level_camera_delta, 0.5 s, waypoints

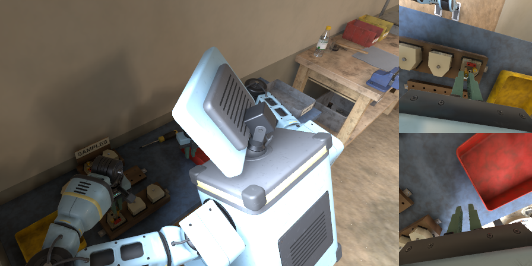R 24 875 805, 0 100 -1, 92 0 40, 15. L -224 873 537, 1 100 0, -74 0 -67, 10. Base. Camera 973, 5 68 73, 100 -7 0

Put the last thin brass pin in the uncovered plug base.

R500500500500500500500 L499528500500501499490 B500500500
